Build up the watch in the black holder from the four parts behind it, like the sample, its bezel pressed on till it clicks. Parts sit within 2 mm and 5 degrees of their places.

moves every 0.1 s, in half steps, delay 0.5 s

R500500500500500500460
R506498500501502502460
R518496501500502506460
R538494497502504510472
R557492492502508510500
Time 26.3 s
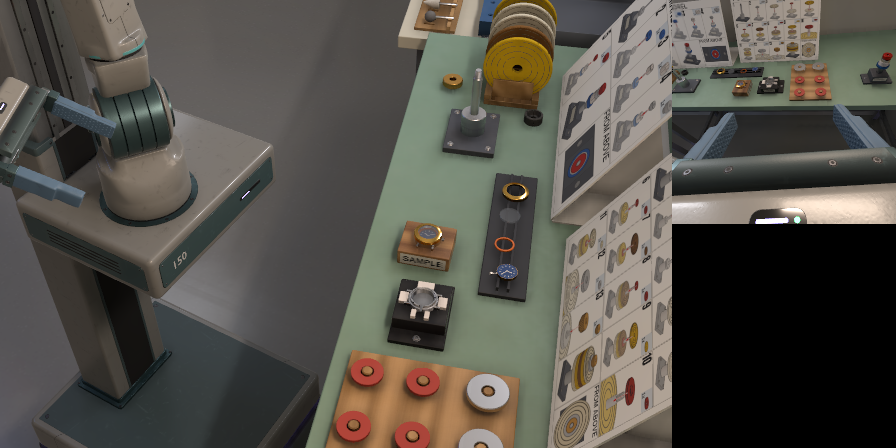C543 R427656438588546492489504401110e406602521

R574494476501512508500
R588500461501514508500
R599510451501514508500
R600518448501516508500
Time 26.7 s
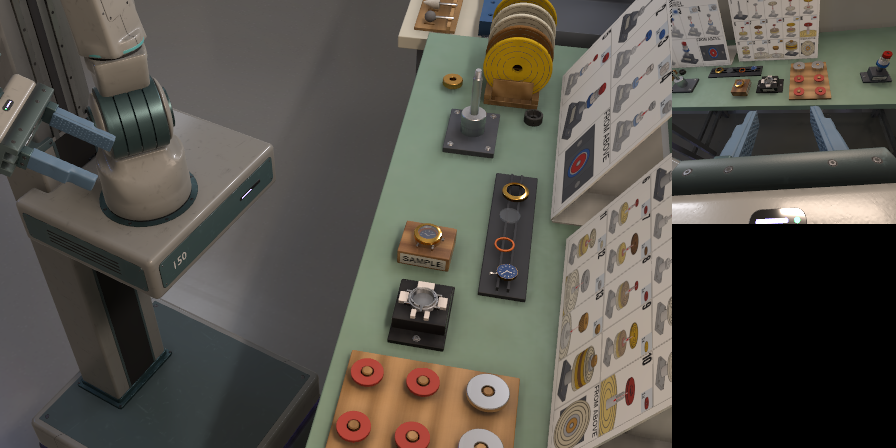C543 R431655438586550491487505401041e405602524

R599524451500516506500
R599530457500516504500
R601538467500516504500
R601542478500516504500
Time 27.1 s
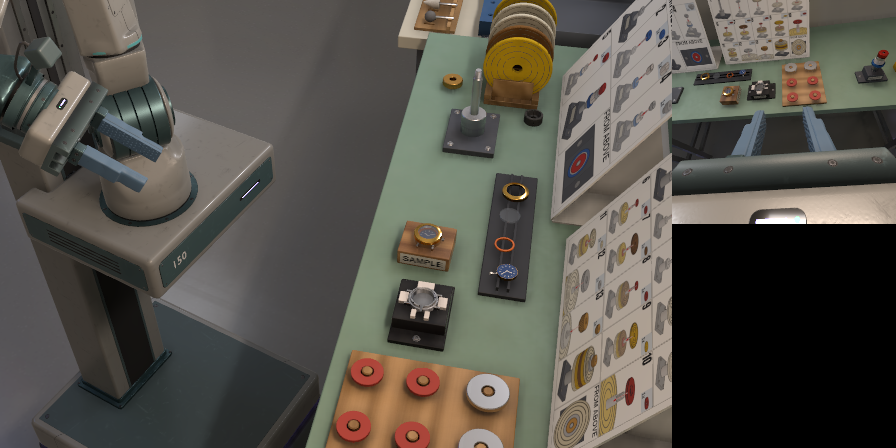C543 R449656431582555484478505403041e405602525

R599546489500516504500
R600550500500516504500
R600552511500516504500
R596552519502516504500
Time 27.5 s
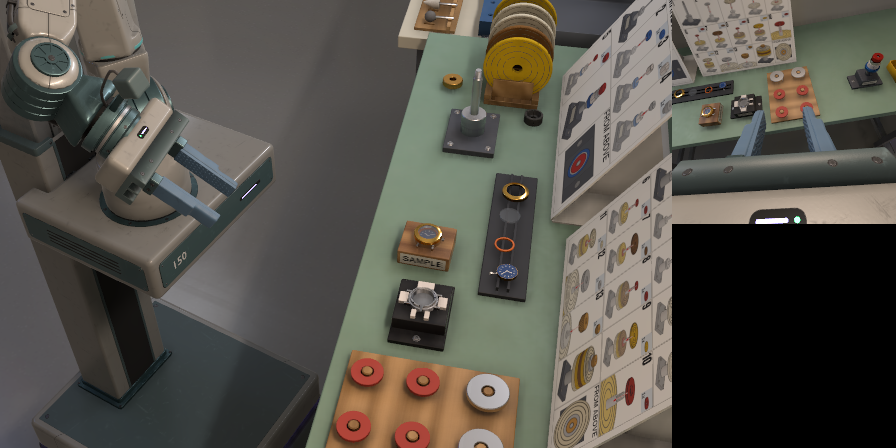C543 R470662421577559476467504406041e410601518

R593554526502516504500
R592552533502516504500
R590552541500516504500
R588552546500514504500
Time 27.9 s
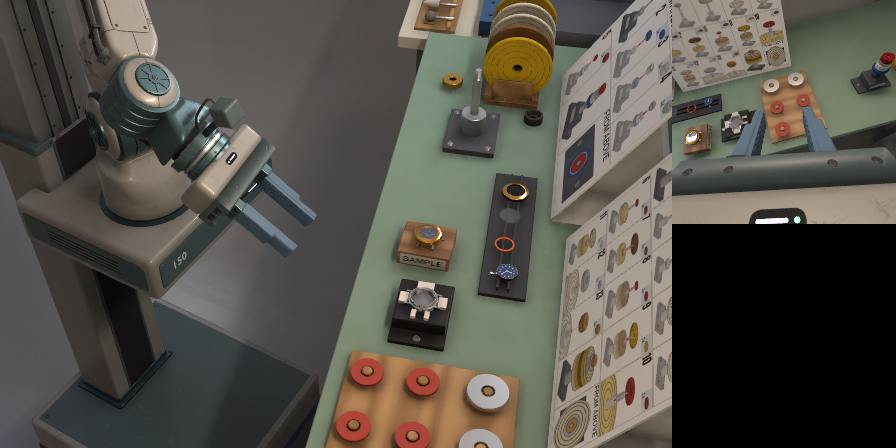C543 R488670420572562468458503409041e414601514

R576546542501512502500
R558534536500510500500
R545526531501508502500
R545526529501508502500e542506502
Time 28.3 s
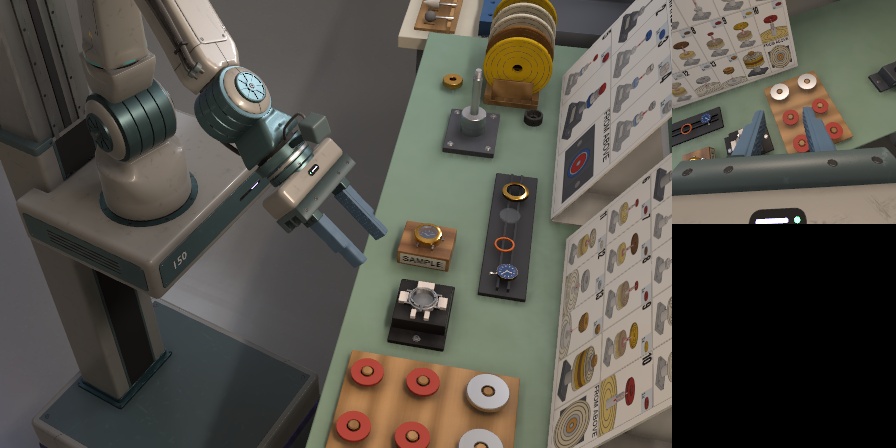C543 R511683427565564460446502416041e423602509

R557534537501510502500e558510509
R572544553502512504500e568516507
R574552558502514504500e574522502
R573556561502516504500
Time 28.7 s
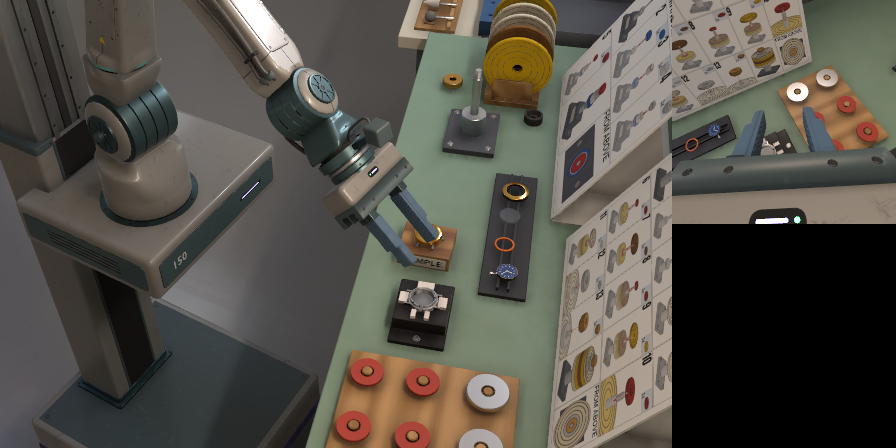C543 R524691435561565455440502420041e431603505

R574554563501516502500
R572556563501514502500
R562554556501512502500
R551550546501512502500
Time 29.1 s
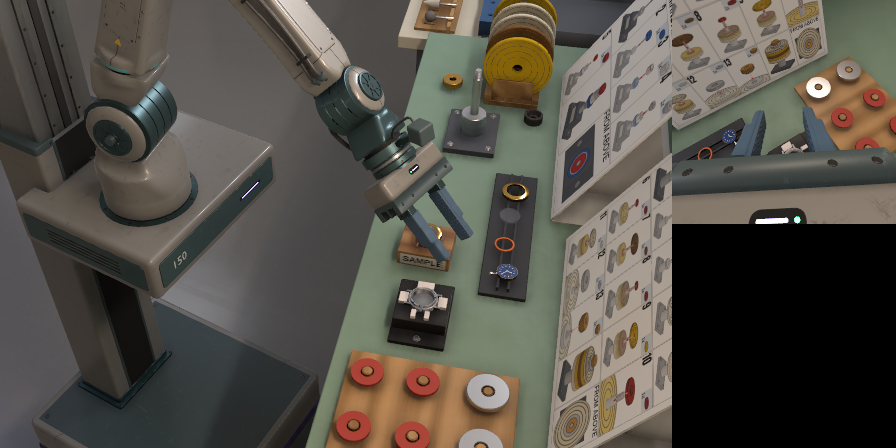C543 R536699443556567452434501425041e441605506

R538542534501510502500
R528538525501506502500
R515530515
R508522508500502500500
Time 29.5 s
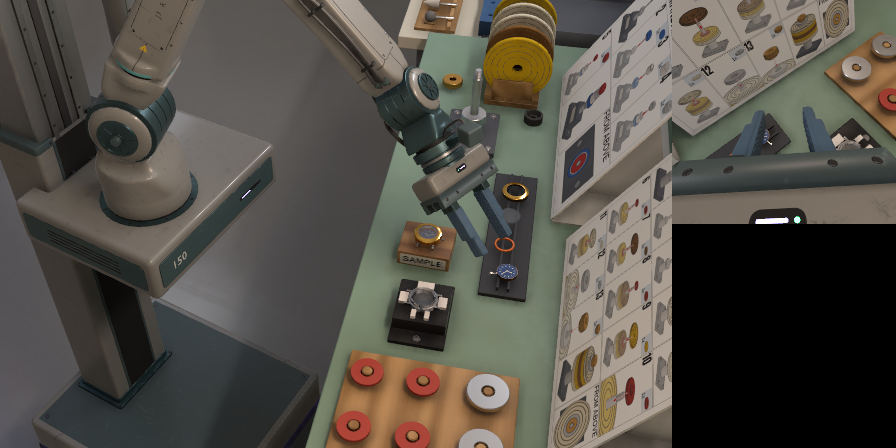C543 R553712457549569446425500433041e462613508

R503512501
R502506499
R500504500
hold
